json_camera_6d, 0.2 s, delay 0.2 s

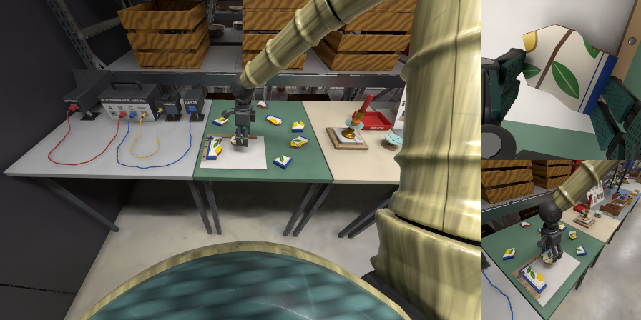R 13 -103 773, 2 68 74, 13 -73 67, 78. Camera 576, 0 -67 -74
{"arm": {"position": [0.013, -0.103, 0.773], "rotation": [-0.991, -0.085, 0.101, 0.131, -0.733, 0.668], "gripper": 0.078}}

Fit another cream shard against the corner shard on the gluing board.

{"arm": {"position": [-0.038, -0.105, 0.799], "rotation": [-1.000, -0.010, 0.020, 0.021, -0.743, 0.669], "gripper": 0.065}}
